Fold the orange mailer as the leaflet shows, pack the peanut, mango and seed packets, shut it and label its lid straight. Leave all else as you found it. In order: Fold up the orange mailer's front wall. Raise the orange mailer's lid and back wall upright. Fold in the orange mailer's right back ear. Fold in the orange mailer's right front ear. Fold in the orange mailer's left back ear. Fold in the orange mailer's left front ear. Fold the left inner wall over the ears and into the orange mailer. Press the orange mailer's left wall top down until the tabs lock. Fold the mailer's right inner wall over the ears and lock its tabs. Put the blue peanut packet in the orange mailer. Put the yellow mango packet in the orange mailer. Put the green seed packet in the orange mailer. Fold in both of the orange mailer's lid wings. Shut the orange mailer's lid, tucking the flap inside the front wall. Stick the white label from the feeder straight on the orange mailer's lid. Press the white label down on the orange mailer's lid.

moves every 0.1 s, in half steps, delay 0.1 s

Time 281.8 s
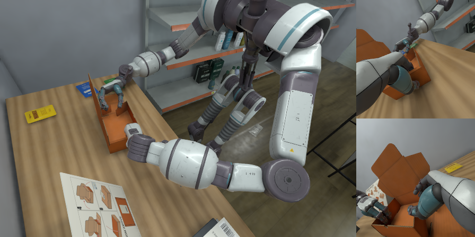C547 R439682423535532412411483458043t527528653i530591654m507592654e521662563 L473689375489598519546522414004t522448651i530424654m506424654e594625309

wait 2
Lt501488496i500509497m500505498
Lt501492498i500506498m500504498
Lt501495498i500504498m500503498
Lt500497499i500503499
L499502502497500497500t500498499m500502498
L497502503490500494500t500499499i500502499m500502499
L497502503488500493500t500498499i500503499
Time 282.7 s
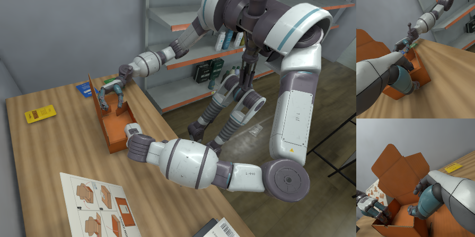C547 R439682423535532412411483458043t527528653i530591654m507592654e521662563 L473689376491598518546520414006t522450652i530424653m506424653e592623309

L499504502488500493500t500497500i500502500
L499504502488500493500t500497500
L497504503485500491500
L497506503485500491500
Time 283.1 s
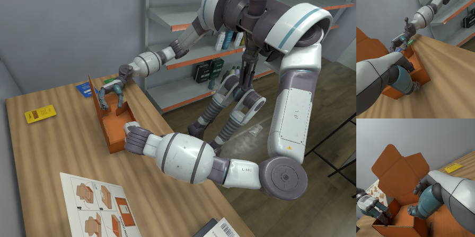C547 R439682423535531412411482458043t527528653i530591654m507592654e521662562 L473689376496600508547509412006t522451652i530424654m506424653e588620309

L497508503486500493500
L497508503488500493500t501497499
L497506503488500493500
L497508505487500491500
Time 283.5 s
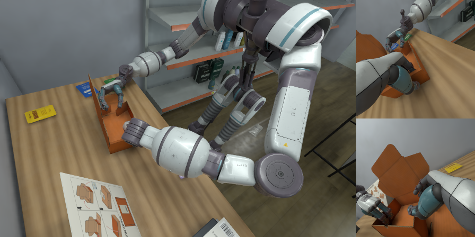C547 R439682423535532412411483458043t527528653i530591654m507592654e521662562 L472690376501600498547498412006t522451652i530425654m506424653e583618309

L497508505488500493500
L497506503491500496500m500501500
L498504501
hold
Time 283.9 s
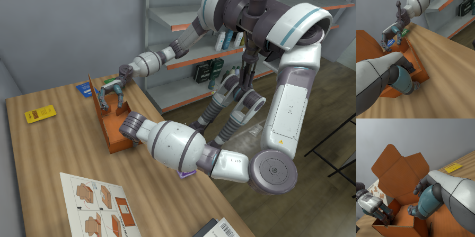C547 R439682423535531412411483458043t527528653i530591654m507592654e521662562 L472690376505599491547490413006t522452652i530425654m506425653e580617310

hold
R506488498t494503500i500495500m499497500 Li499501499
R512464497500498500500t495511499i500490499m499494500e481476523
R513452493499496504500t499521496i500484497m500492499
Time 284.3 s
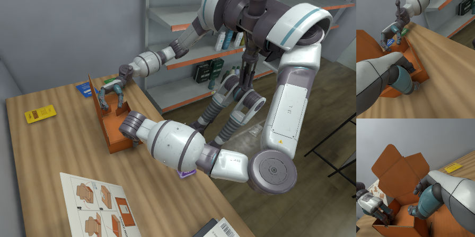C547 R440681423535532412411483458042t524528653i530590654m506591654e521661563 L472691376505599491547490413006t522452652i530425653m506425653e580617310

R510456489501492512500t502525493i500483496m500491498 Li500501500
R510472481502488522500t499492502i500504502m500501501
R509482473501482529500t498486504i500508503m500502502
R508494469502480531500t498483504i500509502m500502501
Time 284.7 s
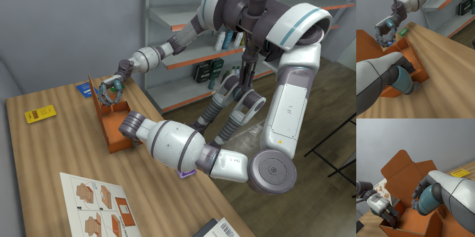C547 R442672420537537415417473452019t522542651i530579654m506584654e516659563 L472691376505599491547490413007t522452652i529424653m506425653e580617310

R506492467500480533500i500503500m500499500
R506496476501484527500
hold
hold
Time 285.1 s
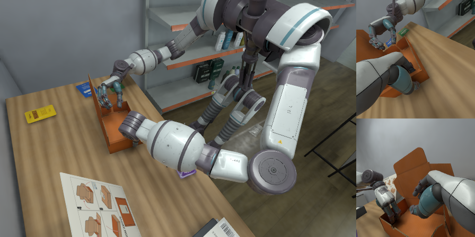C547 R443671414539545420430459442032t521532653i530584654m506585654e514662557 L472691376505599491547490412007t522451652i529424653m506424653e580617310

hold
R504496491501494512500 L500500500
R507494480504488524500
R509492471504484530500
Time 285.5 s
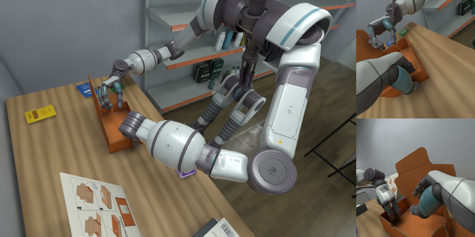C547 R444671413539549422435454439033t521532653i530584654m506584654e512662555 L472690376505599491547490413007t522451652i529424653m506424653e580617310

R511494470504480530500
R510494468502480532500
R508494469503480534500 Lt500497500
R510496468502480532500
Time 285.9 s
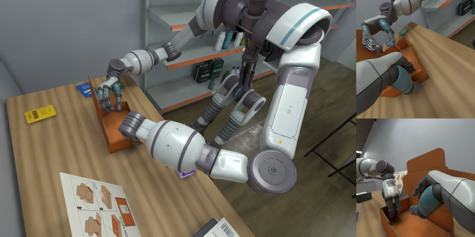C547 R446670407537558428453445431033t521532653i530584654m506584654e507663550 L472691376505599491547490413007t522451652i529424654m506424653e580617310

R510494468504480532500 Lt500497499
R510494468504480532500 Lt500496499i500502500m501502500
R511492470502480532500
R513494470502480532500
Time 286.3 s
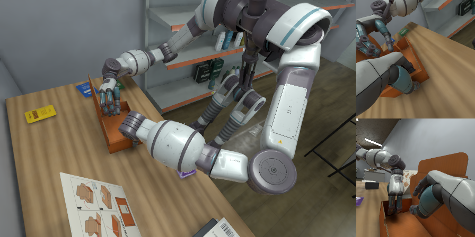C547 R448669400531570436482438424033t521532653i530584654m506584654e499662542 L472690376505599491547490413007t522451653i529424654m506424654e580617310

R512494468502480532500 Li500503499
R512494468502480532500 Lm500503499
R514500465504480532500
R515512453508484529500e463486462
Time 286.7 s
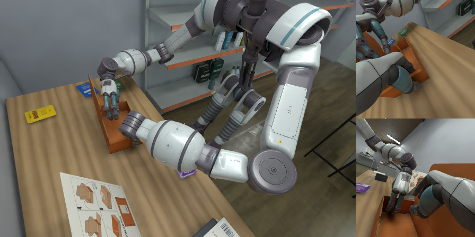C547 R450668394523577440505438422033t521532653i530584654m506584654e495661537 L472690376505599491547490413006t522451653i529425654m507425654e580617310

R517526438510488524500
R519540429514492515500
R519544431515496509500
R510530458509500504500
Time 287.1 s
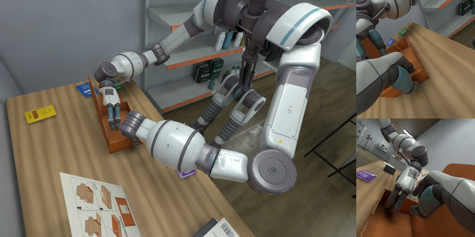C547 R454675380515585450524447418033t521532653i530584654m506584654e487659523 L472690376505599491547490413006t522451653i529425654m506425654e580616310

R505510486
hold
hold
hold
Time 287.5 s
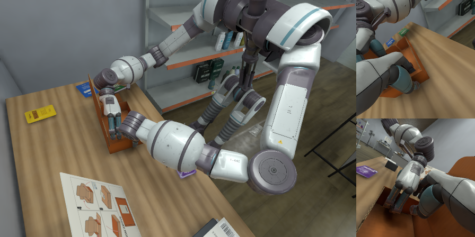C547 R455677377514587452524450417033t521532653i530584654m506584654e487660522 L472690376505599491547490413006t522452653i529425654m506425654e580616310

hold
R498512501
R496522501
R498522501
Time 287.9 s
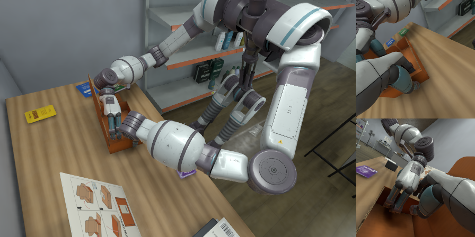C547 R454679377514587452524450417033t521532653i530584654m506584654e487660522 L472690376505599491547490412006t522452653i529425654m506425654e580617310

R500516500
R500514500
R500516500
R500520500
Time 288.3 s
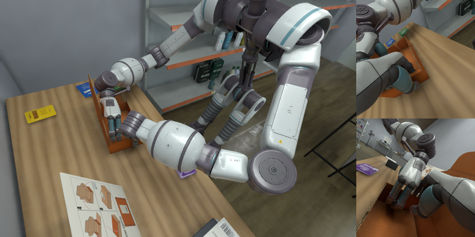C547 R454681377514586451524449417033t521532653i530586654m506584654e488661521 L472690376505599491547490413006t522452653i529425654m506425654e580616310

R500524500i500497500 Lt500495498
R500526500
R499528498i500494500 Lt501494498
R498532499i500492499 Li500501500
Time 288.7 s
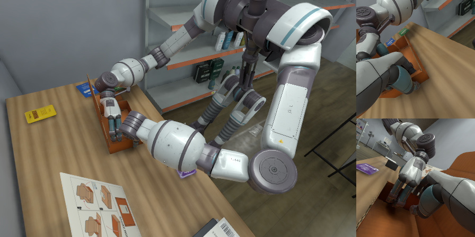C547 R454682377515585450524448418036t521531653i530591655m506584654e489662522 L472691376505599491547490413007t521452653i529425653m506426654e580617310

R498532501i500489499 Lm500501500
R498530501i500486498
Ri499483498 Lt502493498
Ri499480497
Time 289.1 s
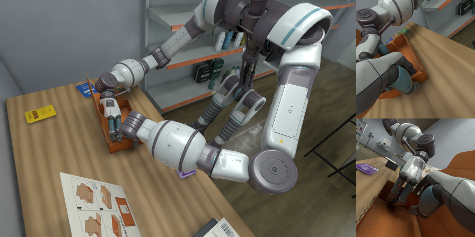C547 R454683378515585449524447419038t521531653i531594656m506584654e490662522 L473691376505599491547490413007t521453653i529425654m506425654e580617310

Ri499479496
Ri499478496
R501520496i499477496 Lm500502499
R501508496i499477495
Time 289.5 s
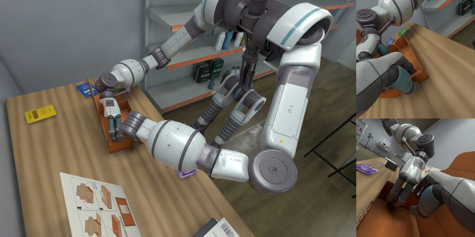C547 R454683378515584448523446419036t521531653i530591655m506584654e490662522 L472691376505599491547490413007t521452653i529425654m506425654e580617310

R501500498i500478495
R499492498
R499484502 Lt502495499i500502499
R497480505
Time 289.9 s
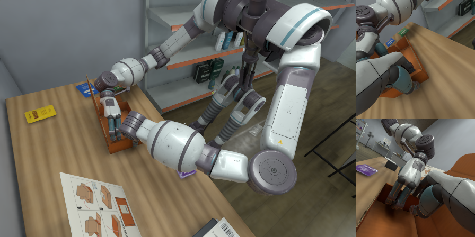C547 R454681377515586450524448418030t521531653i530579654m506584654e489661522 L472691376505599491547490412006t522451653i529425654m506425654e580617310

R499482502i500509502
Ri500515504
Ri500514503
hold
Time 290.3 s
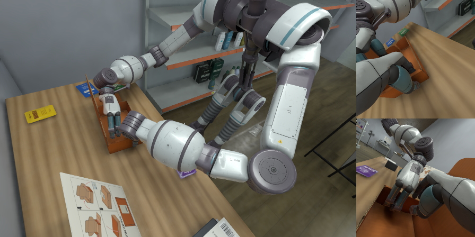C547 R454678378514586452524450417030t521531653i530579654m506584654e487660522 L472690376505599491547490412006t522451653i529424654m506425654e580617310

hold
Ri500501500
hold
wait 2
R492492517t500496500i500505500m500504500 Lt501498499i500501499m500502499
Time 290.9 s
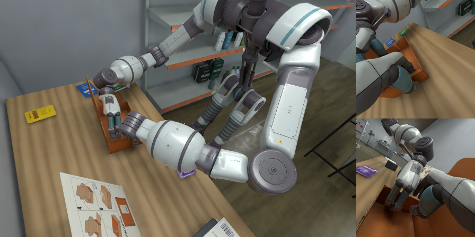C547 R454678378514586452524450417032t521531653i530584654m506584654e487660522 L472690376505599491547490412006t522451653i529424654m506425654e580616310

R486480533t500492500i500508500m500508500 L501500502t500501500i500501500m500501500
R484474541502500499500t500490500i500511500m500511500 L499498502i500499500m500499500
R486476543502502499500t500489500i500511500m500511500 L499498502
R482478544504504499500t500489500i500511500m500511500 Lt500501500i500498500m500498500
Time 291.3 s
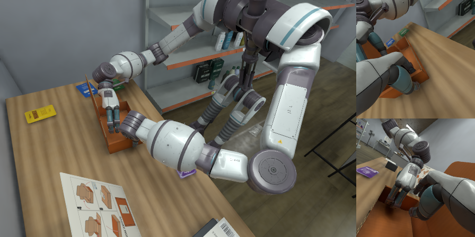C547 R451673384514587452524450417051t521523653i530594654m506594654e486658527 L472690377505599491547490412009t522453653i529424654m506424654e579616310

R481478546506506498500t500489500i500511500m500510500 L501498502i500498500
R481478548508508500500t500489500i500511500m500511500 Lt500505500i500495500m500495500
R480480551510510499500t501489500i500511500m500511500 L500494500t500512500i500491501m500492500
R482480550508510498500t501490500i500509500m500510500 L500466500t500515500i500488501m500489500
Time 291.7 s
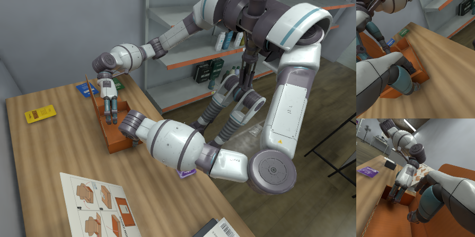C547 R446668396511589456518455413082t521507653i530610654m506610654e484652538 L472689377505599491547490412020t522459653i530418654m506418654e579616310

R482480550508510498500 L500434500t500513500i500490500m500491500
R481484553508510500500 L500424500t500508500i500495500m500496500
R479488553508510500500 L502434501500498500500i500499500
R481498553510510499500 L499452504500490500500i500501500m499501500e501476489
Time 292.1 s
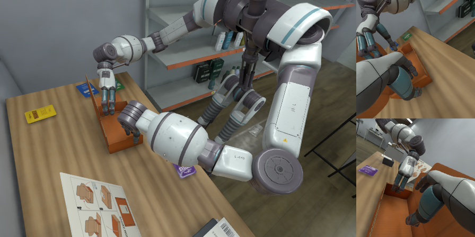C547 R443665406509591460512459409094t522501653i530615654m506616654e484648546 L472677377504599491548490413041t521471653i530409654m506410654e580612308

R480502551508510500500 L500468508500480500500i500502500e506482490
R478506551508508498500 L502486514501472502500i500503500e513494493
R478512551508508498500 L500492515501466504500
R478514551506508500500 L502496516501464504500
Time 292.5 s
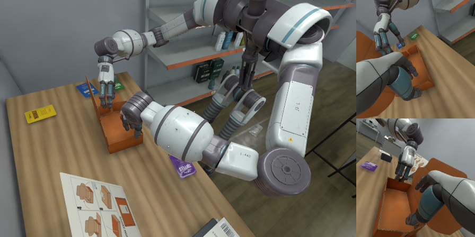C547 R438665417507593465505465407094t522501653i530615654m506616654e485643555 L472671379505600492561491421040t521472653i530411654m505411654e581609306

R480516551506508500500 L502498516503462503500
R480518551508508498500 L502500516501462504500
R480516549508508498500 L502500516501464504500
R480516549506506500500 L503498518501464504500
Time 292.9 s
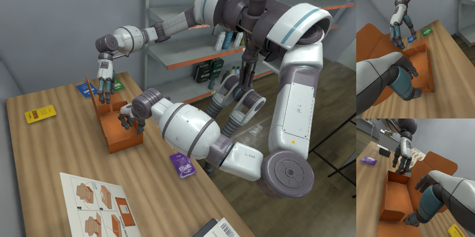C547 R433669430506595470499470405094t522501653i530615654m506616654e487638565 L472670383504600495583493444040t521472653i530412654m505411654e585612306

R480518551506506500500e508472537 L503500518501464502500
R478516551506508500500 L502500516499464502500
R478516551508508500500 L500498516499464504500
R480518551508508498500 L503498518499464504500e497522511
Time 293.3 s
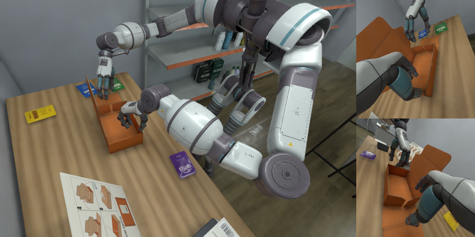C547 R430672440504596473494473404094t522501653i530615654m506616654e489633571 L473670386504600496594495465040t521472653i530412654m505411654e586615307

R481516546506508498500 L502498516499462504500e493522512
R489510528 L502498516501462502500
L503500518501464502500
R500500500 L500498516499464504500
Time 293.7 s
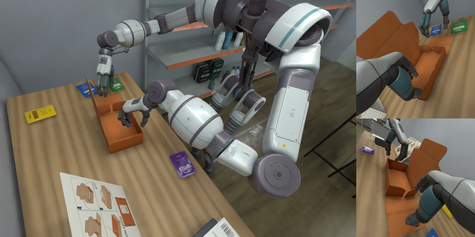C547 R427675448504597476490477403094t522501653i530615654m506616654e491629576 L473669390502600498600498495040t521472653i530412654m505411654e584622311

L502498516499464504500
L502498516499464502500
L503500518499464502500
L503500518499464502500e471528530
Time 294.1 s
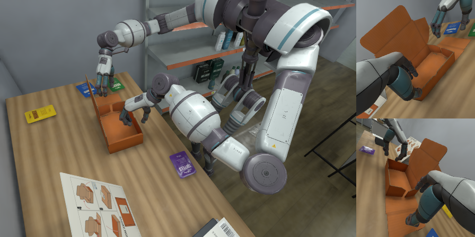C547 R427675447504597476490477403094t522501653i530615654m506616654e491629576 L473669393500600499598500519040t521472653i530412654m505411654e581627315

L503500518499464502500e469526531
L502504516499468502500e471526532
L502514514500472500500e479526530
L502526508499484498500e489522521
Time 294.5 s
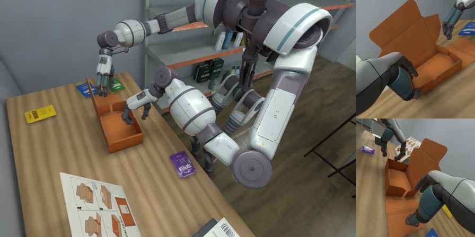C547 R427675447504597476490477403094t522501653i530615654m506616654e491629576 L474669397498600500589502545040t521472653i530412654m505411654e575635323

L501532504498494499500e499516513
L500524500
hold
hold
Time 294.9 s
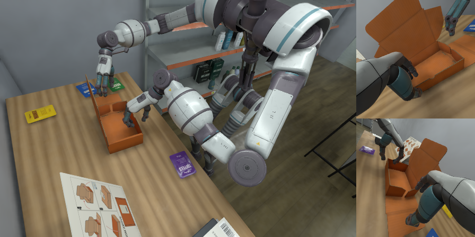C547 R427675447504597476490477403094t522501653i530615654m506616654e491629576 L474674397498600499588502548040t521472653i530412654m505411654e575637324

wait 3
L501498502
R500498500
hold
hold
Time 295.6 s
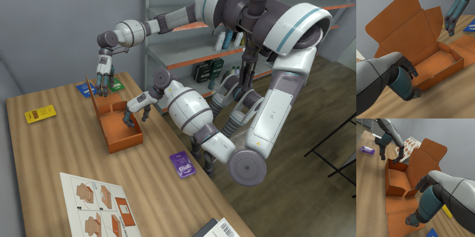C547 R427675447504597476490477403094t522501653i530615654m506616654e491629576 L474674397498600499588502547040t521472653i530412654m505411654e575637324

hold
R497498503496492499500t500505500i500495500m500496500 L501522502t500497500i500503500m500503500
R495496505490484501500t500509500i500492500m500493500 L499542502t500496500i500504500m500504500
R496494507487482499500t500511500i500489500m500490500 L499554502500498500500t500496500i500504500m500504500
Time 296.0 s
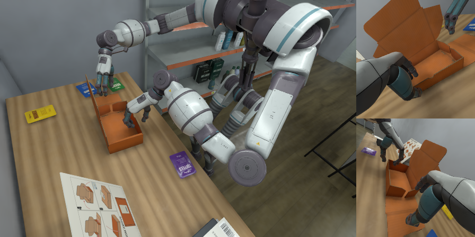C547 R426674448505596473496473404086t522505653i530610654m506612654e491630575 L474678398499600499588502547035t522470653i530414654m505414654e576639325

R496494509487480499500t500506500i500494500m500495500 L496548501t500496500i500504500m500504500e508514508
R496494509487480497500t499505500i500495500m500495500 L499532502t500496500i500504500m500504500e505508503
R494494508487480497500t500501500i500498500m500499500 L498512501t500496500i500504500m500504500e502502499
R494494508489480499500t500507500i500494500m500497500 Lt500496500i500504500m500504500
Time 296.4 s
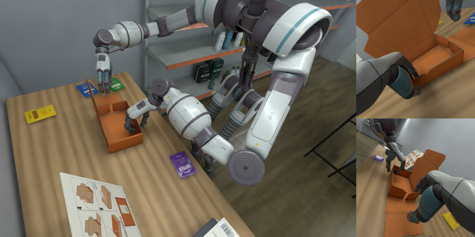C547 R426673449509593466507465407072t521512653i530603654m506605654e491633573 L473685398498600499588502548027t522465653i529419654m505418654e577641327

R496496507489480499500t500501500i500499500 Lt500496500i500504500m500504500
R496496507489482497500t500504500i500498500m500498500 Lt499496500i500504500m500504500
R494494508487482497500t500498500i500502500 Lt499496500i500504500m500504500
R496494507487480499500m500499500 Lt500496500i500504500m500505500
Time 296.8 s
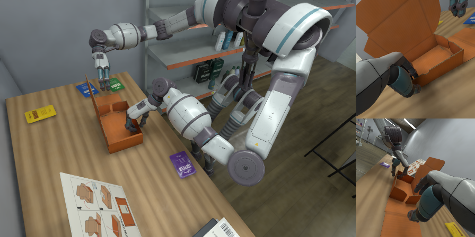C547 R425671451516589458521455413066t522516653i530600654m506603654e490638567 L473685398498600499588502548015t521460653i529424654m505424654e577641327

R496496507489480499500 Lt500496500i500505500m500505500
R495496505489480499500 Lt500496500i500505500m500505500
R495498505489480497500 Lt500496500i500505500m500505500
R493500506489480497500 Lt500496500i500505500m500505500
